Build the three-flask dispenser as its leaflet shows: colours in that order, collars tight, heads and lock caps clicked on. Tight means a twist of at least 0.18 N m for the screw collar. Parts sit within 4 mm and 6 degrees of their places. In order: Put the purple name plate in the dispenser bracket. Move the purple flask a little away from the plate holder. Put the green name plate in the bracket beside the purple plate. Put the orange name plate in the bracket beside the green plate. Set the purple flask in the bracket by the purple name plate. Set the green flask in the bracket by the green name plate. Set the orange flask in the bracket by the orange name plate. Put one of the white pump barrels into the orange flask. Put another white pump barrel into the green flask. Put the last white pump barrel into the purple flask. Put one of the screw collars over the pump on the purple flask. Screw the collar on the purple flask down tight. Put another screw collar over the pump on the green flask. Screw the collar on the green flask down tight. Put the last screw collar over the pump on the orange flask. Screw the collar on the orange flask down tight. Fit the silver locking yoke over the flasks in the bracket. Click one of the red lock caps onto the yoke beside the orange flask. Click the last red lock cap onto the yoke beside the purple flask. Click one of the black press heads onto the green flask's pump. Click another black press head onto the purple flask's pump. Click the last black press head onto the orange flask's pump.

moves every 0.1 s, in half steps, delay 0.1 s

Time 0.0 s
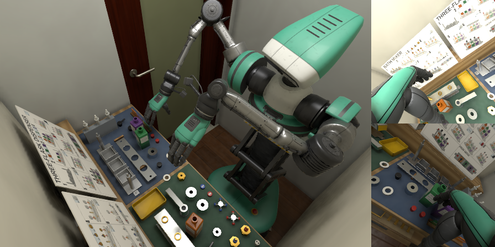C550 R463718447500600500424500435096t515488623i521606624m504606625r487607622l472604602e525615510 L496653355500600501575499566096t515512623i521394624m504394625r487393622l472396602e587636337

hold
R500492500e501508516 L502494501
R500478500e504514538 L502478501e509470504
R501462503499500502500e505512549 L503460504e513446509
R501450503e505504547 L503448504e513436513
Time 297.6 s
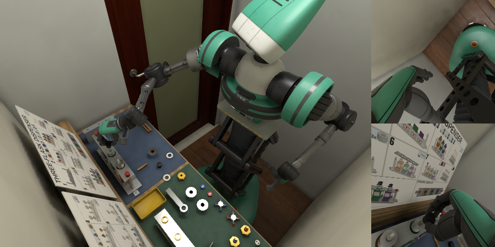C550 R415698393478597504404477514018t515530624i524564625m505562625r490543556l478542551e462671472 L603755393476556579436429530096t515512623i521394624m504394625r487393622l472396602e660683415

R500516500501500503500
R498510499t503522493i497488496m501490496
R494504500t503520493i497489496m501491496
R490502503
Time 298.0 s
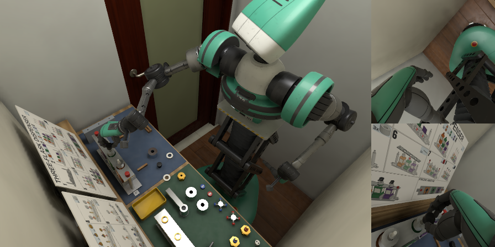C550 R415701393476597505404476513019t516529624i523564625m506562625r490543556l478542551e462672472 L603755393476556579436429530096t515512623i521394624m504394625r487393622l472396602e660683415

R492502505500500496500t502522492i498488496m500490495
R494502504498500493500
R493500495498500489500
R494500493499500485500
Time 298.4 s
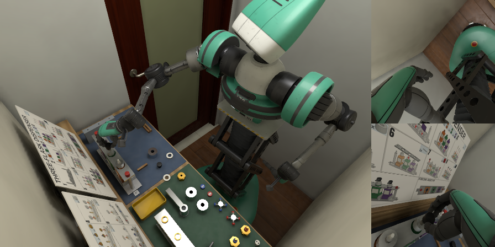C550 R414701393481598504403481514019t517529624i523564625m506562625r490543556l478542551e462671472 L603755393476556579436429530096t515512623i521394624m504394625r487393622l472396602e660683415

R496500499499500480500t501524492i499487496
R497502503497500480500
R495502502497500480500
R497502501497500484500t501525491m499489496
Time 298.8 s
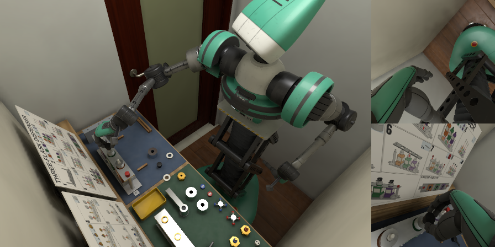C550 R413701393498600502401497514019t516529624i524564625m506562625r490543556l478542551e462671470 L603755393476556579436429530096t515512623i521394624m504394625r487393622l472396602e660683415

Rt502527490i497486495m499488495
Rt502528490i497485495m499487495
Rt503529488i497484494m500486494
hold
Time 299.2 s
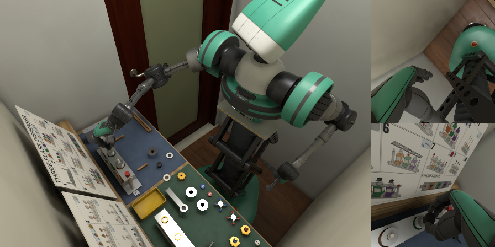C550 R413701393499600502401499514018t515530624i524564625m506562625r490543556l478542551e462670470 L603755393476556579436429530096t515512623i521394624m504394625r487393622l472396602e660683415

R500506500t503531487i497483494m500485493
R500512500
R500518500
R500522500
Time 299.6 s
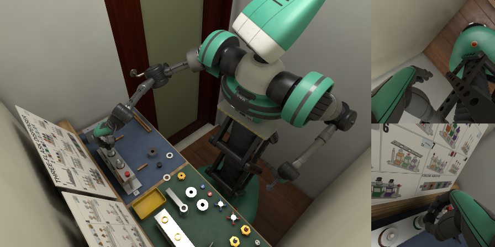C550 R413702393499600501401499514018t515530624i524564625m507562625r490543556l478542551e462671470 L603755393476556579436429530096t515512623i521394624m504394625r487393622l472396602e660683415

R502526501
R501526498
R501532498
R501536498t504532486i498484494
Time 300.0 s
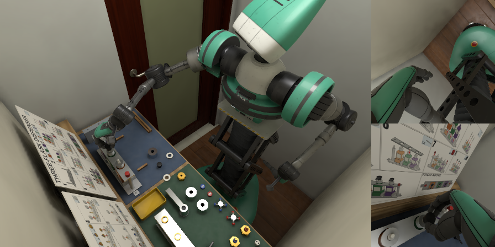C550 R413704393498600501401498514019t515530624i524564625m507563624r490543556l478542551e462671470 L603755393476556579436429531096t515512623i521394624m504394625r487393622l472396602e660683415

R500538500
hold
R501524498
R501516498
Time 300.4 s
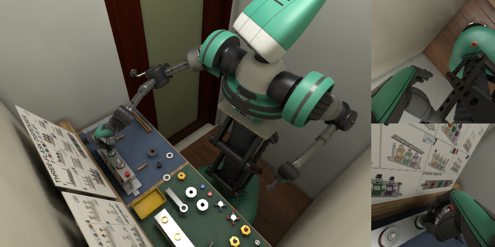C550 R413705393498600501401498514018t515530624i524564625m507563624r490543556l478542551e462672471 L603755394476556579436429531096t515512623i521394624m504394625r487393622l472396602e660683415

R501508498
R501500498
R501496498
hold
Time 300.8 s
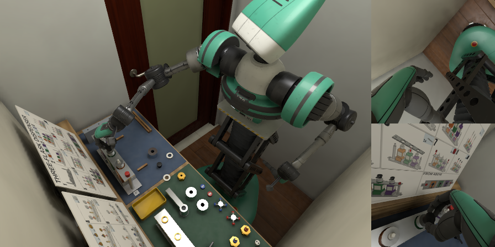C550 R413704393499600502401499514018t515530624i524564625m507563625r490543556l478542551e462672470 L602755393476556579436429530096t515512623i521394624m504394625r487393622l472396602e660683415

hold
hold
R500498500
Rt502517495i498492498m499492497
Rt501500500i499500500m500499500
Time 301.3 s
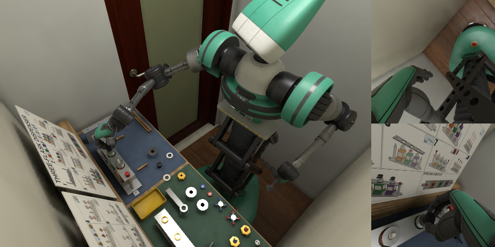C550 R413704393499600502401499514019t515530624i524564625m507563625r490543556l478542551e462672470 L603755393476556579436429530096t515512623i521394624m504394625r487393622l472396602e660683415

Rt500499500i500501500m500501500
Rt500499500i500501500m500502500
Rt500499500i500502500m500502500
R500498500t500498500i500503500m500503500
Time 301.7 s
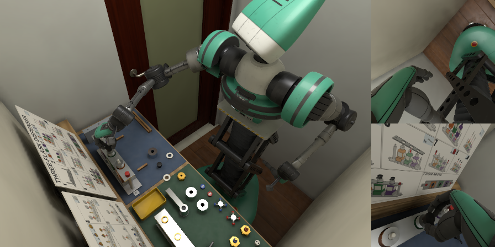C550 R413704393499600502401499514024t515527624i524566625m507565625r490543556l478542551e462672470 L603755393476556579436429530096t515512623i521394624m504394625r487393622l472396602e660683415

R499486502t500494500i500506500m500505500r500499501l500499501e495488502
R500466504t500493500i500506500m500507500r500499502
R500462523500504500500t500495500r500498506l500499504
R496478556500510500500r500499504
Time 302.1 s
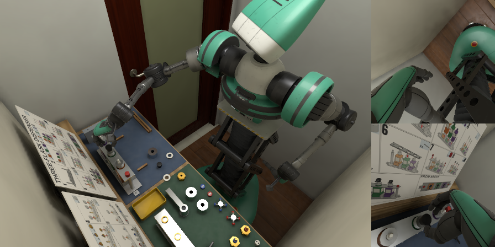C550 R413699395499600502401499515036t515521624i524572625m507572625r490541558l478541552e461669472 L603755393476556579436429530096t515512623i521394624m504394625r487393622l472396602e660683415

R495500583500516500500l501499506
R495520596500520500500m500501500r500498503
R493532600500524500500r500498504l501499504
R494538598501528498500i499500500
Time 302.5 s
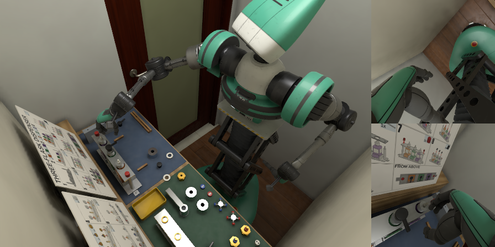C550 R412702415499600501404498529038t515520624i524573625m507573625r490539563l478539558e463669487 L603755393476556579436429530096t515512623i521394624m504394625r487393622l472396602e660683415

R495540596501528498500r500500502
R495542594500530500500r500501501e515482569
R495544594500530500500r500501501
R495544596501530498500r500501501
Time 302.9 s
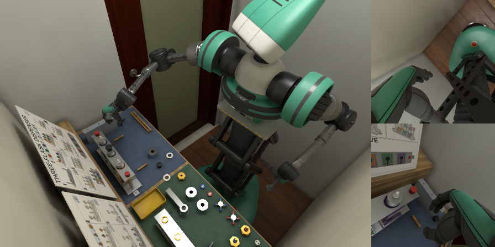C550 R411712438499600501414499552038t515520624i523573625m507573625r490540565l479539559e466666502 L603755393476556579436429530096t515512623i521394624m504394625r487393622l472396602e660684415

R493544595500528500500
R493546593500526500500
R495546590500524500500
R495544588500522500500
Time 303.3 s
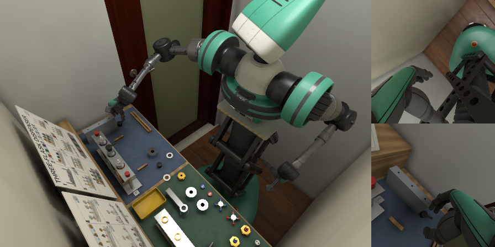C550 R410721455499600500424499565038t515520624i523573625m507573625r490540566l479539559e470659513 L603755393476556579436429530096t515512623i521394624m504394625r487393622l472396602e660683415

R495538577500516500500
R498530559500510500500
R500518536501506498500
R499506515
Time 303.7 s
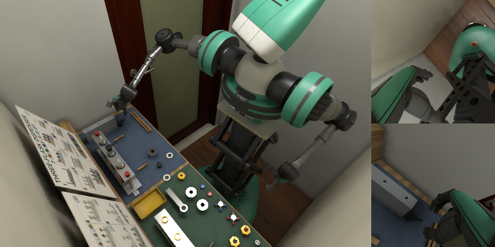C550 R410727469499600500431499572038t515520624i523573625m507573625r490540566l479539559e472652518 L603755393476556579436429530096t515512623i521394624m504394625r487393622l472396602e660683415

hold
hold
hold
R488520487
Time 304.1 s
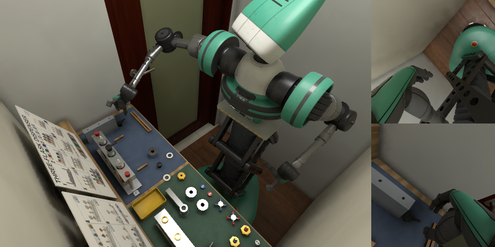C550 R409728469500600501431499572038t515520624i523573625m507573625r490540566l479539559e472652518 L603755393476556579436429530096t515512623i521394624m504394625r487393622l472396602e660683415

R475540474
R472556471
R474558473501498503500t500502500i500498500m500497500
R485554484t500505500i500496500m500495500
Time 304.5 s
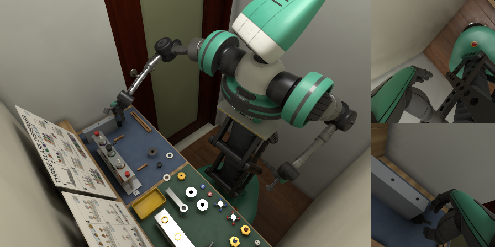C550 R404738463500600501430499572038t515520624i523573625m507573625r490540566l479539559e471665511 L602755393476556579436429530096t515512623i521394624m504394625r487393622l472396602e660683415

R494544493i500496500
R499524497t500504500i500496500m500495500
R500508500t500504500i500496500m500495500
R500500500i500496500m500495500
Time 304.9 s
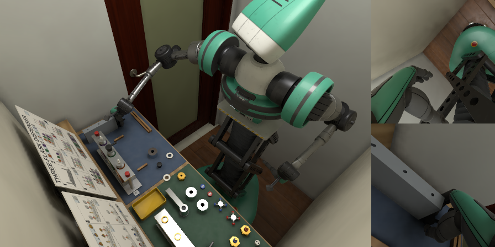C550 R403744462499600501430499571026t515526624i523567625m507566625r490540566l479539559e471669509 L603755393476556579436429530096t515512623i521394624m504394625r487393622l472396602e660683415

Rt500504500i500496500m500495500
Rt500499500i500496500m499500500
Ri500495500
Rt500507498i500498499m500496498
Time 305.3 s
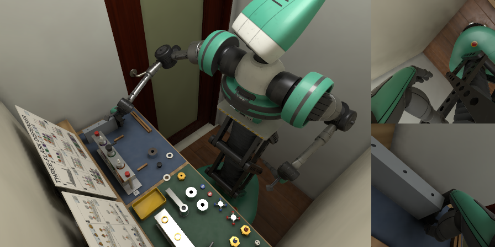C550 R403744462499600501430499571024t515525624i524564626m506565625r490540566l479539559e471669509 L603755393476556579436429530096t515512623i521394624m504394625r487393622l472396602e660683415

Rt502520495i499494498m500490497r500501498l500500498
R500496500m500491497r500500497l501500497
R500476500i499493498r500500497
R500452500t502519494i499491497m499490496r500500497l501501497
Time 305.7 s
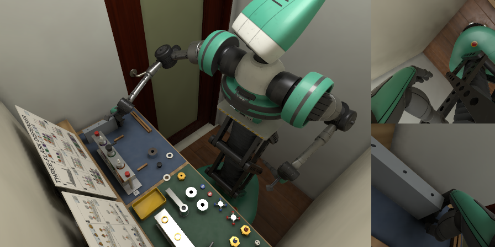C550 R403742462499600501430499571020t515529624i524564625m506563625r490540563l479539557e471668509 L603755393476556579436429530096t515512623i521394624m504394625r487393622l472396602e660684415

R500428500t502520493i498490496m499489495r500500497e493460514
R499412497t502522492i498488496m500488495l500500498
R501406481502504501500t502524492i498487496m500487495r500500497l500500498
R499414461504506501500t503527490i498486496m500486494l500500498
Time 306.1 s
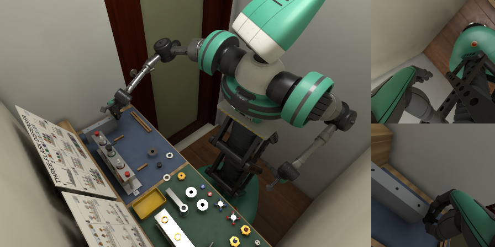C550 R403725461499600502431498572019t515529624i524564625m506563625r490540560l479540554e470661511 L603755393476556579436429530096t515512623i521394624m504394625r487393622l472396602e660683415

R499424440505508504500t503530488i498485495m499485493r500501497l500501498
R497434427507510505500l500501498
R499444416509512505500
R498452414509512505500m500485493r500501499l500501499e471514404
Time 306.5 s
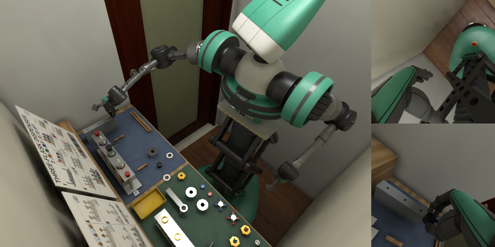C550 R403710447496600506436492577018t515530624i524563625m505562625r490541557l478541552e465668497 L603755393476556579436429530096t515512623i521394624m504394625r487393622l472396602e660683415

R500460419509510505500e464468419
R500466430506510507500e463434433
R497468437506510507500r499501499e468426435
R495466426506510507500e477428417
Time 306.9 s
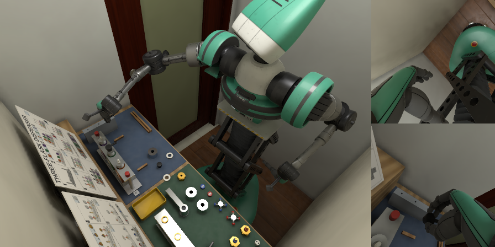C550 R402702431492599512443485581018t515530624i524563625m506562625r490542556l478542551e458657481 L603755393476556579436429530096t515512623i521394624m504394625r487393622l472396602e660683415

R496464413507510505500e488436400
R498466408506510507500e500450391
R498478414504508506500e510470397
R499494434503506503500
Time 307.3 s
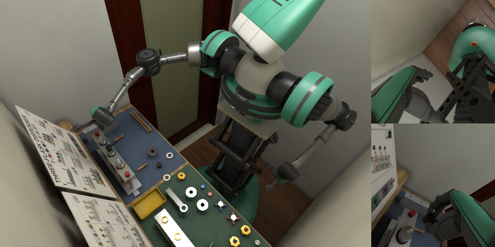C550 R401695410488598518450479584018t515530624i524563625m506562625r490542556l478542551e457647459 L603755393476556579436429530096t515512623i521394624m504394625r487393622l472396602e660683415

R499504457
R501506481502500501500
R500502496
hold
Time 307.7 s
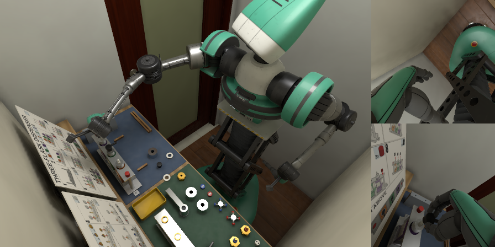C550 R401696407488597519451477584018t515530624i524563625m506562625r490542556l478542551e459647451 L603755393476556579436429530096t515512623i521394624m504394625r487393622l472396602e660683415

hold
R502512501501500503500
R504522501503502503500
R504522501
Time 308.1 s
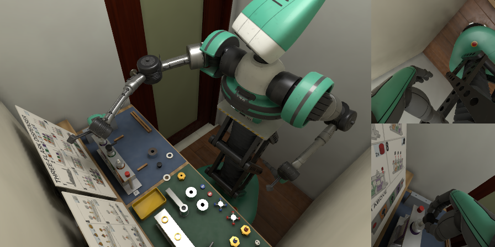C550 R401698407487597520452476584018t515530624i524563625m506562625r490542556l478542551e459648450 L603755393476556579436429530096t515512623i521394624m504394625r487393622l472396602e660683415

R502514501
R499506504
R495502507
R497502509498500499500
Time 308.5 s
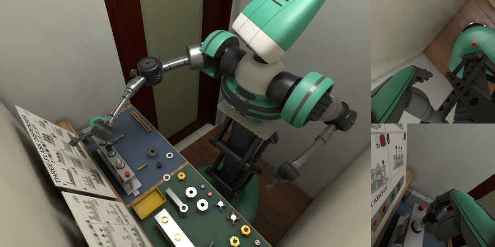C550 R401700408487597521452476584018t515530624i524563625m506562625r490542556l478542551e459649451 L603755393476556579436429530096t515512623i521394624m504394625r487393622l472396602e660683415

R498502510496500499500i497484495r500501500
R494500504493500495500
R491500501489500494500
R492500504484500492500
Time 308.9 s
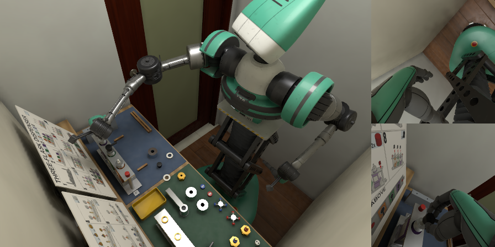C550 R400701408490598516451481585018t515529624i524563626m506562625r490543556l478542551e458649453 L603755393476556579436429530096t515512623i521394624m504394625r487393622l472396602e660683415

R498502506481500489500
R500504506481500489500
R499504504484498490500
R499504502491500495500
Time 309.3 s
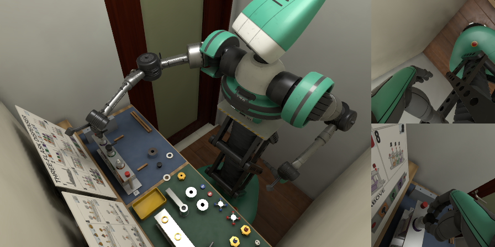C550 R400701409497600502450496587018t515530624i524563626m506562625r490543556l478542551e457649459 L603755393476556579436429530096t515512623i521394624m504394625r487393622l472396602e660683415

hold
hold
R500510500t504531488i497483493m500484492
R500516500
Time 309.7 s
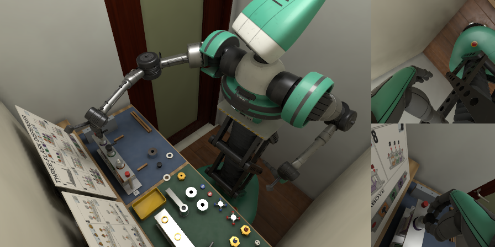C550 R400701409498600501451498587018t515529624i524563626m506562625r490543556l478542551e457649460 L603755393476556579436429530096t515512623i521394624m504394625r487393622l472396602e660683415

R500520500t504532487m499483492
R499522497m499484493
R499524497
R500530500
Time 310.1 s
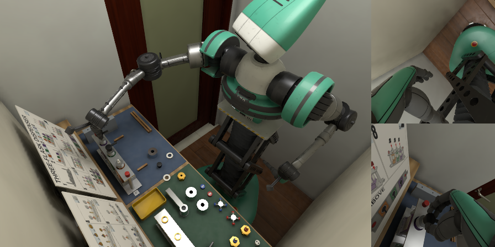C550 R400703409497600501451498587018t515529624i524562625m506562624r490543556l478542551e457650459 L603755393476556579436429530096t515512623i521394624m504394625r487393622l472396602e660683415

R498534499501498498500t504533486i497485494
R498538499
hold
hold
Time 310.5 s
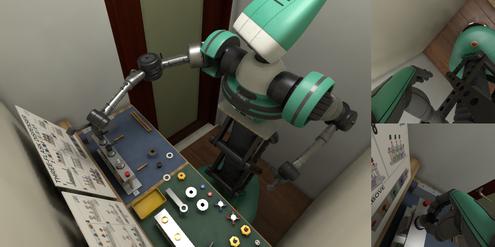C550 R400704409497600500450498587018t515529624i524563625m507562624r490543556l478542551e457651460 L603755393476556579436429530096t515512623i521394624m504394625r487393622l472396602e660683415

R496522499
R498512499e499496497
R499504497
R499498497
R498498499
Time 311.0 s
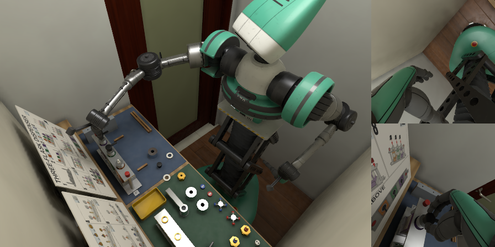C550 R400704409498600501450498587018t515529624i524563625m507562625r490543556l478542551e457649460 L603755393476556579436429530096t515512623i521394624m504394625r487393622l472396602e660684415

R500498500
hold
hold
Rt502525491i498488496m499487495
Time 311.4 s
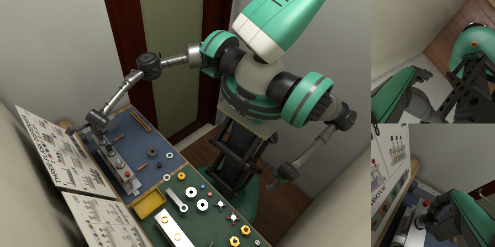C550 R400704409498600501450498587019t515529624i525563625m507562625r490543556l478542551e457649460 L603755393476556579436429530096t515512623i521394624m504394625r487393622l472396602e660683415

Rt501509498i499496499m499496499
Rt500499500i500501500m500501500
Rt500499500i500501500
Rt500499500i500502500m501502500
R500494500t500501500i500500499m500500499
R503478499t500498500i500503500m500503500
